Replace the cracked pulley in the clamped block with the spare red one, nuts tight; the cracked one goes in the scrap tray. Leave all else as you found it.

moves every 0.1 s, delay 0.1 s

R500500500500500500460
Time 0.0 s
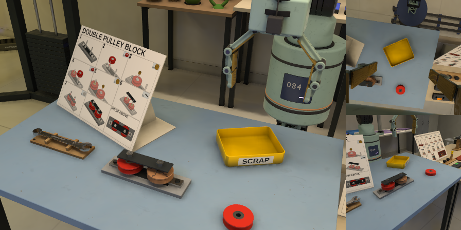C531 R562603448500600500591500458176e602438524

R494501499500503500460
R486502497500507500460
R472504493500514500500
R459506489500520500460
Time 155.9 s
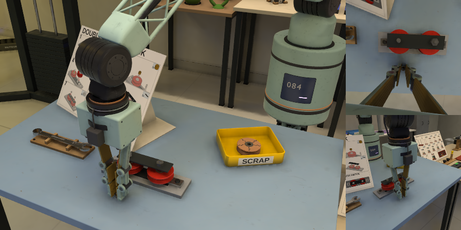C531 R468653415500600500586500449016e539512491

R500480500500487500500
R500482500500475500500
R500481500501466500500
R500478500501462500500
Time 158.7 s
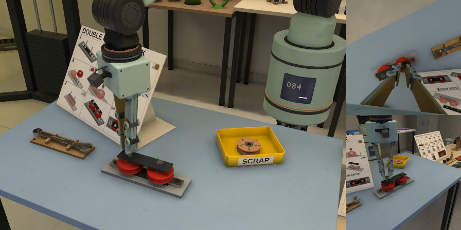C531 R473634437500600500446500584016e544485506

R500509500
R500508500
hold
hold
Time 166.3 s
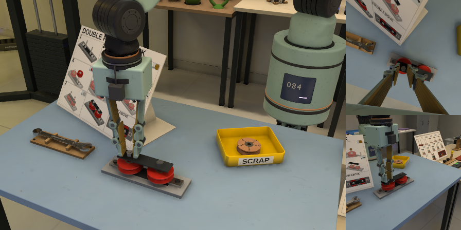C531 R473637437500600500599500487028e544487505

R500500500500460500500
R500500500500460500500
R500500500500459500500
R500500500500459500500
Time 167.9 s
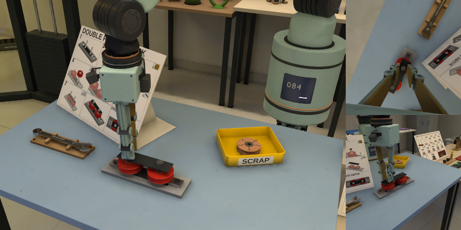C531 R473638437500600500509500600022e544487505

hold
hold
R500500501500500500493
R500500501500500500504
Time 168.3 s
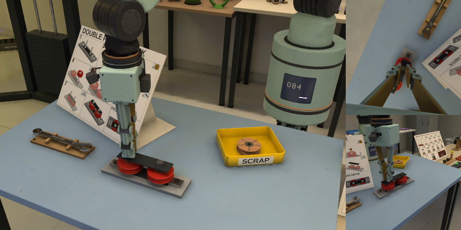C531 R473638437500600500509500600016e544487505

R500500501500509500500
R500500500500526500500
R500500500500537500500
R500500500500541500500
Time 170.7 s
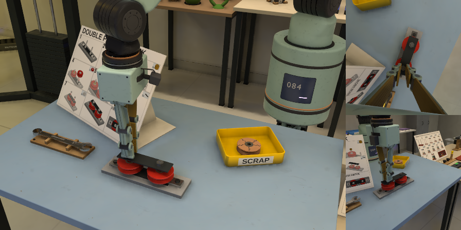C531 R473638437500600500461500408016e544487505

R500500501500541500500
R500500501500541500500
R500500501500541500500
R500500501500541500500
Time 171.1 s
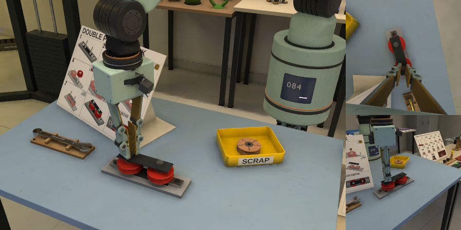C531 R473638437500600500419500441016e544487505

R500500501500541500500
R500500501500541500500
R500500501500541500500
R500500501500541500500
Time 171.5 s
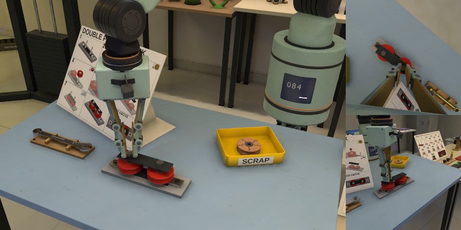C531 R473638437500600500400500508016e544487505

R500500501500541500500
R500500501500539500500
R500500501500525500500
R500500501500509500500
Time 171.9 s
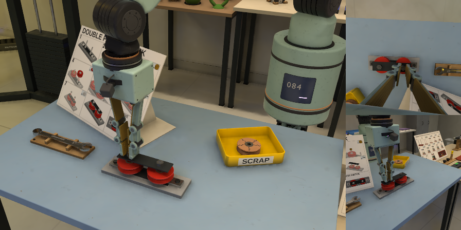C531 R473638437500600500416500555016e544487505

hold
hold
R500500501500500500512
hold
R500500501500499500500
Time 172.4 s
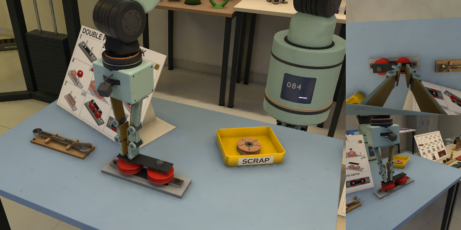C531 R473638437500600500419500558024e544487505

hold
R500500499500492500500
R500500499500476500500
R500500500500463500500
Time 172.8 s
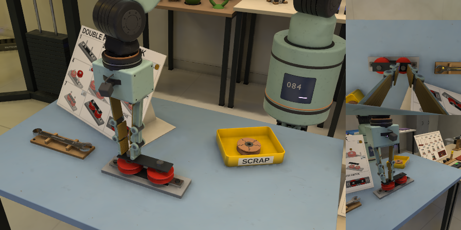C531 R473638437500600500410500544028e544487505

R500500500500459500500
R500500500500458500500
R500500500500459500500
R500500500500459500500
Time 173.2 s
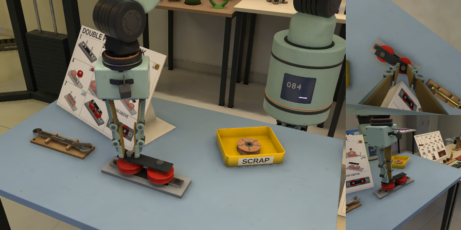C531 R473638437500600500400500490028e544487505

R500500500500459500500
R500500500500459500500
R500500500500459500500
R500500500500459500500
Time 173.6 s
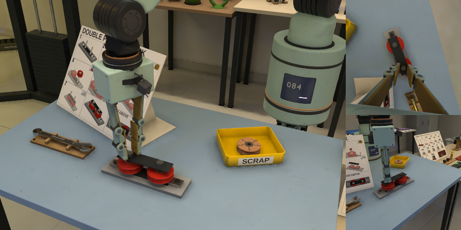C531 R473638437500600500425500434028e544487505

R500500500500459500500
R500500500500459500500
R500500500500459500500
R500500500500459500500
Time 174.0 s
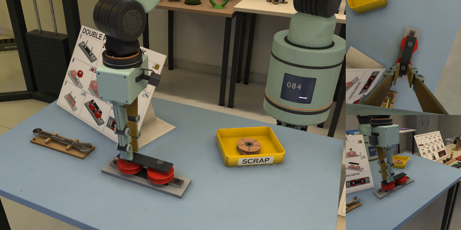C531 R473638437500600500478500403028e544487505

R500500500500459500500
R500500500500459500500
R500500500500459500500
R500500500500459500500
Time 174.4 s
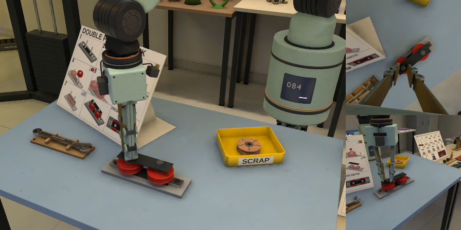C531 R473638437500600500546500411028e544487505

R500500500500459500500
R500500500500459500500
R500500500500459500500
R500500500500459500500
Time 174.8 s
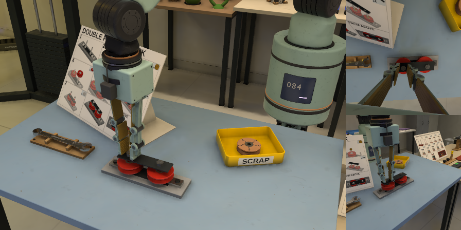C531 R473638437500600500589500454028e544487505

R500500500500459500500
R500500500500460500500
R500500500500459501500
R500500500500459501500
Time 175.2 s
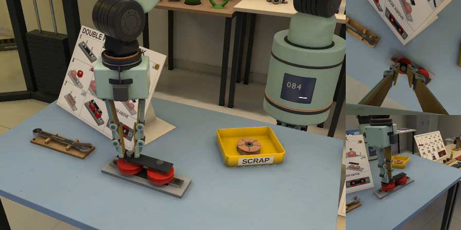C531 R473638437500600500599500515028e544487505

R500499500500459500500
R500500500500459500500
R500500500500459500500
R500500500500459500500
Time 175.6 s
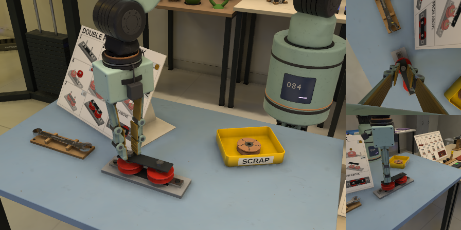C531 R473638437500600500577500564028e544487505

R500500500500459500500
R500500500500459500500
R500500500500460500500
R500500500500473500500
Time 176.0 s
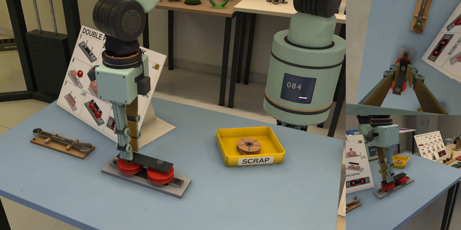C531 R473638437500600500525500597028e544487505

R500500500500490500500
hold
R500500500500501500482
hold
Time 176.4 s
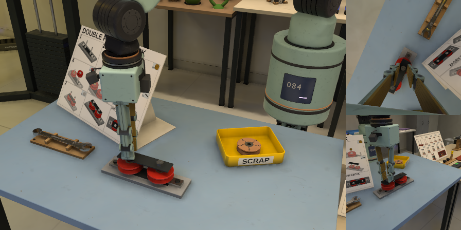C531 R473638437500600500509500600028e544487505

hold
hold
hold
R500500501500500500493
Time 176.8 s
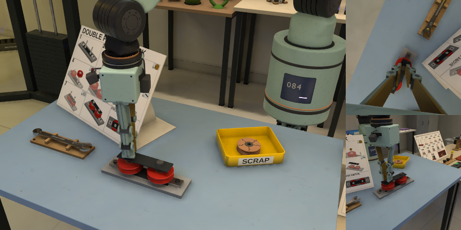C531 R473638437500600500509500600016e544487505

R500500501500501500500
R500500501500514500504
R500500500500530500500
R500500500500539500500
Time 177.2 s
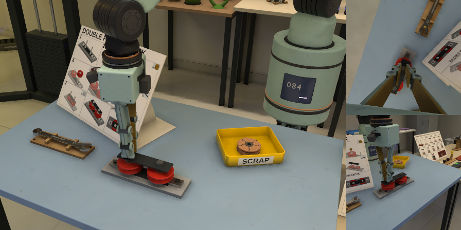C531 R473638437500600500531500595016e544487505

R500500500500541500500
R500500501500541500500
R500500500500541500500
R500500500500541500500
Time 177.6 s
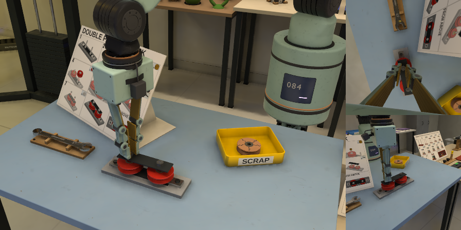C531 R473638437500600500580500560016e544487505

R500500500500541500500
R500500500500541500500
R500500500500541500500
R500500500500541500500
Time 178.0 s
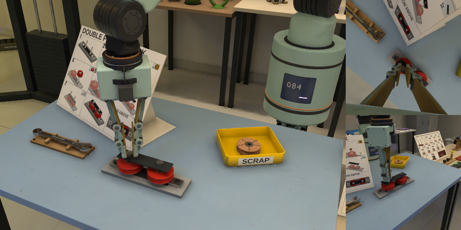C531 R473638437500600500600500501016e544487505

R500500500500541500500
R500500500500541500500
R500500500500541500500
R500500500500541500500
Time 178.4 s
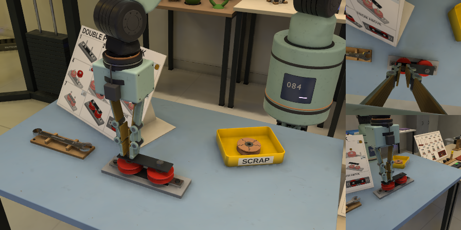C531 R473638437500600500582500443016e544487505

R500500500500541500500
R500500501500541500500
R500500501500541500500
R500500501500541500500
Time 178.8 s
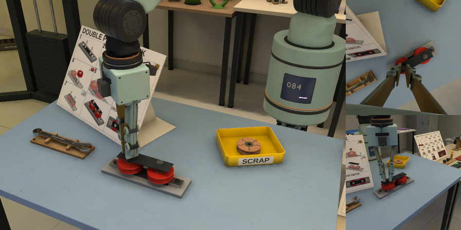C531 R473638437500600500540500409016e544487505

R500500500500541500500
R500500501500541500500
R500500501500541500500
R500500501500541500500
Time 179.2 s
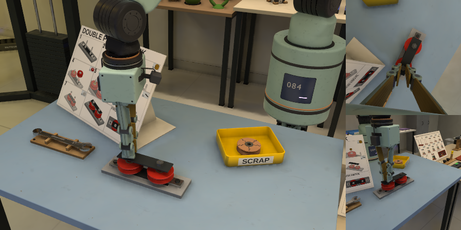C531 R473638437500600500479500402016e544487505

R500500501500541500500
R500500501500541500500
R500500501500541500500
R500500501500541500500
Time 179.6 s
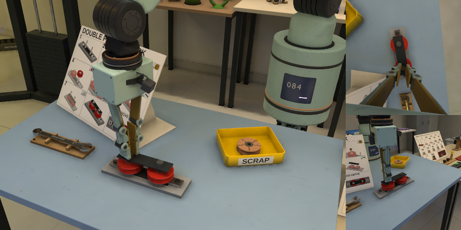C531 R473638437500600500421500439016e544487505

R500500501500541500500
R500500501500541500500
R500500501500541500500
R500500501500541500500
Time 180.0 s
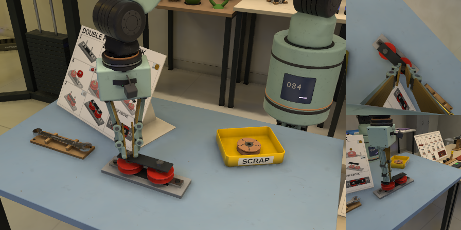C531 R473638437500600500400500497016e544487505

R500500501500541500500
R500500501500541500500
R500500501500535500500
R500500501500520500500
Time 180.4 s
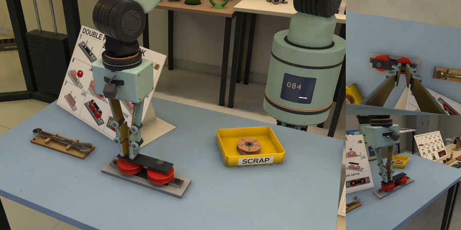C531 R473638437500600500412500548016e544487505

hold
hold
R500500501500500500512
hold
hold
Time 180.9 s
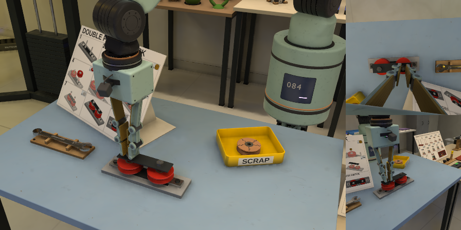C531 R473638437500600500419500558016e544487505

hold
R500500500500499500500
R500500499500488500500
R500500500500471500500
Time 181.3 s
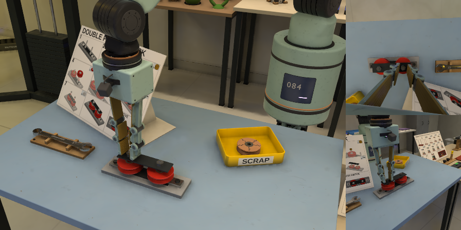C531 R473638437500600500415500552028e543487505

R500500500500462500500
R500500500500460500500
R500500500500460500500
R500500500500460500500
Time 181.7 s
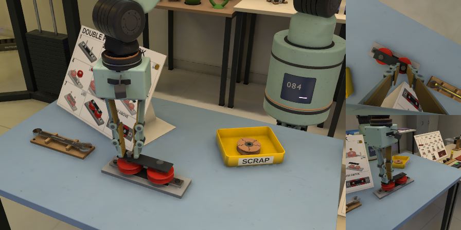C531 R473638437500600500400500496028e543487505

R500500500500460500500
R500500500500460500500
R500500500500460500500
R500500500500460500500
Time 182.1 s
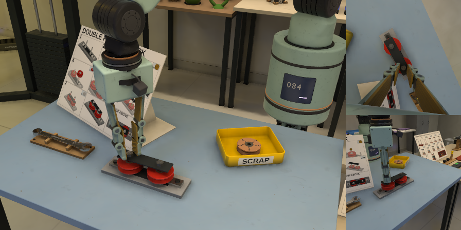C531 R473638437500600500416500445028e543487505

R500500500500460500500
R500500500500460500500
R500500500500460500500
R500500500500460500500
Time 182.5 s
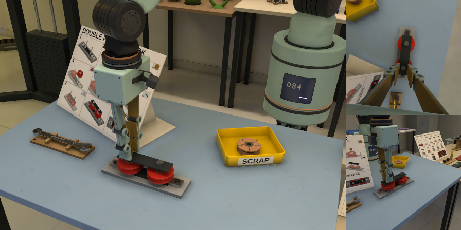C531 R473638437500600500463500407028e543487505

R500500500500461500500
R500500500500461500500
R500500500500460500500
R500500500500460500500
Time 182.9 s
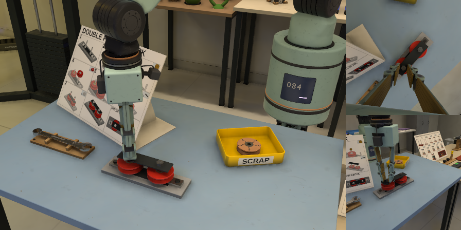C531 R473638437500600500529500404028e544487505

R500500500500460500500
R500500500500460500500
R500500500500463500500
R500500500500477500500
